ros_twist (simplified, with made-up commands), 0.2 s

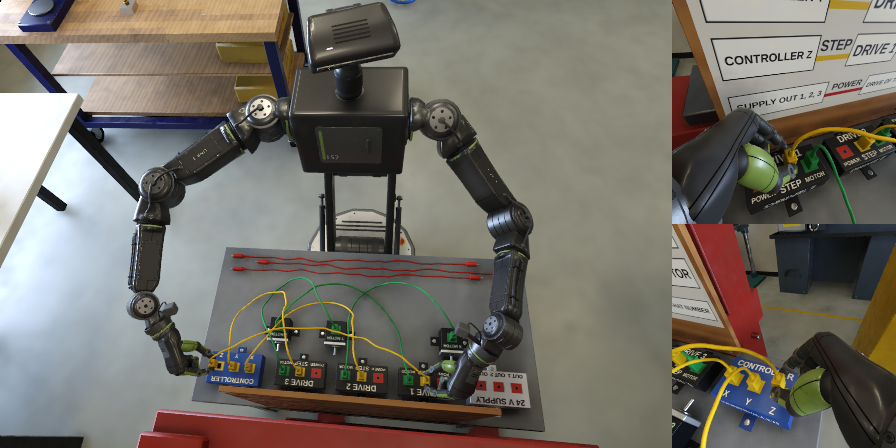R 616 -337 83, -2 64 -77, 100 3 0, 4, tips 15 34 124, 16 61 125, 7 45 62, -10 43 56, -22 42 50. L 621 212 83, -5 -64 -77, -100 6 1, 4, tips 15 -33 124, 16 -60 125, 7 -45 63, -10 -43 56, -22 -41 51. Base. Camera 756 77 1137, -46 -10 -88, -8 99 -8

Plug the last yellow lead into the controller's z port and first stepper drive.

right_twist: {linear: {x: -0.001, y: 0.000, z: -0.002}, angular: {x: 0.00, y: 0.00, z: 0.00}}
right_gripper: {position: 0.000}
right_thumb: {thumb_x: -0.007, thumb_y: -0.065, thumb_z: 0.043}
right_index: {index_x: -0.016, index_y: 0.063, index_z: 0.045}
right_middle: {middle_x: 0.000, middle_y: 0.002, middle_z: -0.005}
right_ring: {ring_x: 0.000, ring_y: 0.005, ring_z: -0.003}
right_little: {little_x: 0.000, little_y: 0.000, little_z: 0.000}
left_twist: {linear: {x: -0.002, y: -0.001, z: -0.003}, angular: {x: 0.00, y: 0.00, z: 0.00}}
left_gripper: {position: 0.000}
left_thumb: {thumb_x: -0.008, thumb_y: 0.064, thumb_z: 0.045}
left_index: {index_x: -0.014, index_y: -0.063, index_z: 0.048}
left_middle: {middle_x: 0.000, middle_y: -0.004, middle_z: -0.005}
left_ring: {ring_x: 0.000, ring_y: -0.002, ring_z: -0.005}
left_little: {little_x: -0.002, little_y: -0.006, little_z: -0.002}
cmd_vel: {linear: {x: 0.000, y: 0.000}, angular: {z: 0.00}}
